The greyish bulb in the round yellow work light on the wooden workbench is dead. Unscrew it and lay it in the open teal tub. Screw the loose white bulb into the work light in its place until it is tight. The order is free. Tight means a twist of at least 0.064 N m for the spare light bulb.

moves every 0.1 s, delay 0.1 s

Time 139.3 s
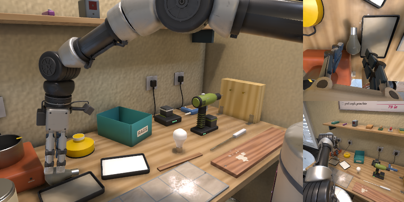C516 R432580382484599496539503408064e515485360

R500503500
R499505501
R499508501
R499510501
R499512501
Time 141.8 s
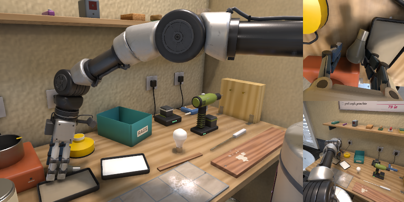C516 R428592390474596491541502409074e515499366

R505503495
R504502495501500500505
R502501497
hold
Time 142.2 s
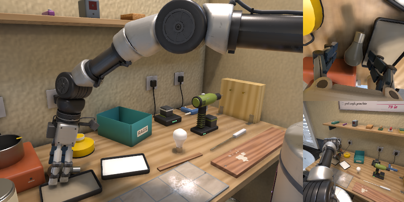C516 R430593388474596492541503409091e515495365

R501499499
R501496500
R500491500
R499488500
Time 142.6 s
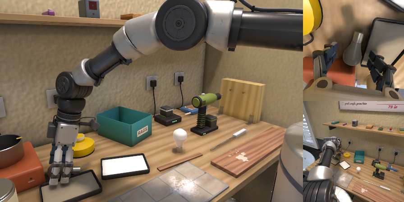C516 R431592388474596492541504409092e515494365

R500491500
hold
hold
hold
R498499500500500501488
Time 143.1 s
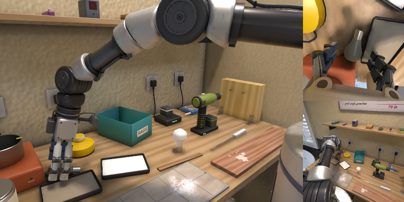C516 R431589388474596492541504409093e515491365

R497498499500500501476
R497498499
R497498499500500500472
hold
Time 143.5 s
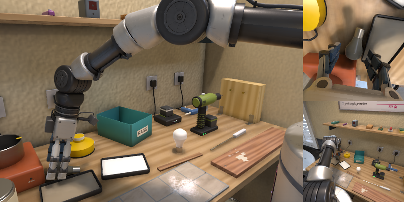C516 R430589388474596492541504409074e515491365

hold
hold
hold
R499500502
R499501504499501500500
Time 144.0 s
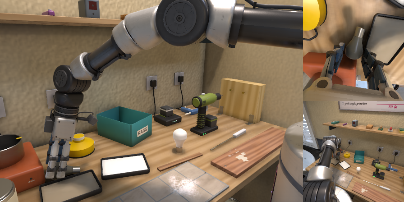C516 R429589388474596492541504409058e515491365

R499501507499503500500
R499501508500504500500
R497500508500504500500
R498500508500503500500
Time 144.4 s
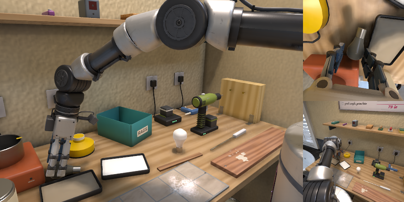C516 R429589390473596493537503407058e515493366

R498500509500503500500
R498500508500503500500
R498501506500503501500
R499500504500502501500
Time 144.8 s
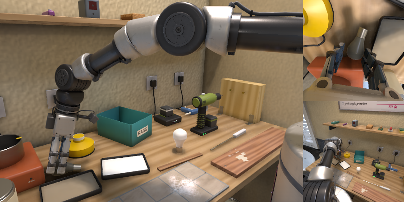C516 R428589393473596494533503406058e515497367

R499499503
R499499501
hold
hold
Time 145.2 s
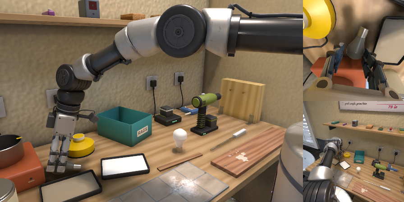C516 R428589395472596494531503405058e516497368

R500500500
hold
hold
R500501500500501500500
R500503500500502499500
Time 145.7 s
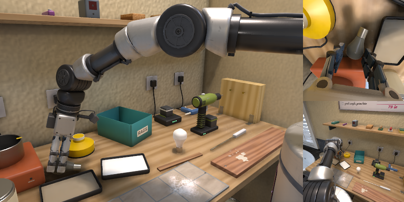C516 R428589395472596494531503405058e516497368

R501506500500503499500
R502508500499504499500
R502509500499504499500
R502508500500504500500
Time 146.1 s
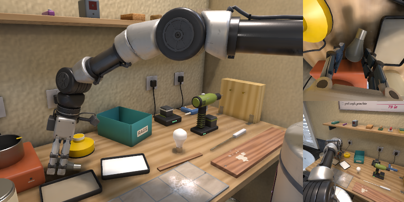C516 R428591395473596495527502404058e515499367

R501506500500503500500
R501503500500502500500
hold
R500501500
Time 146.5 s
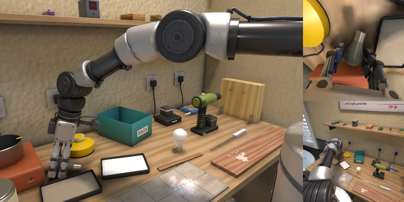C516 R429594395473596496523502403058e515499367

hold
R500500500500500500486
hold
hold
hold
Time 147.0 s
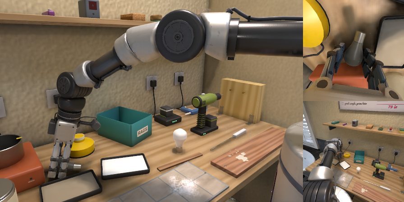C516 R429594395473596496523502403053e515499367

hold
hold
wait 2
R500497500
R501493500
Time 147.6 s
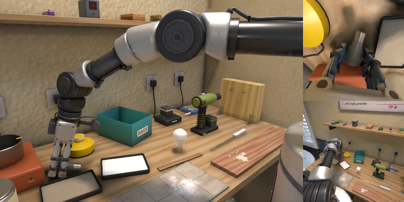C516 R429594395473596496523502403047e515499367

R502485501
R503478501
R502475501
R503479500
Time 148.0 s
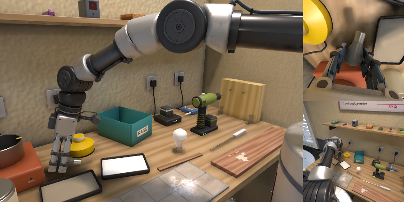C516 R429588395473596496523502403047e516494367

R502488500
hold
hold
hold
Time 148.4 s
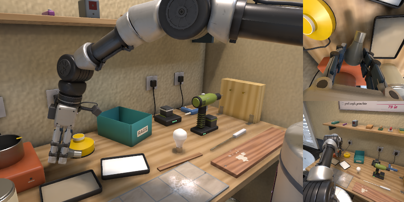C516 R430582395473596496523502403047e517489367

hold
R503497506500502500500
R508494513501504501500
R515487525502507503500
R521483534502511504500
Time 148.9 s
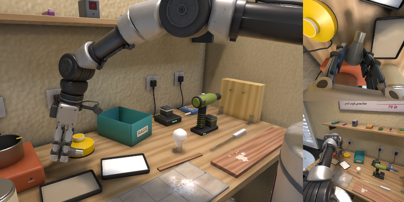C516 R431581397473596497520503402047e518486368

R526478544503515505500
R528477548503516505500
R529476551502517504500
R530478552500517503500
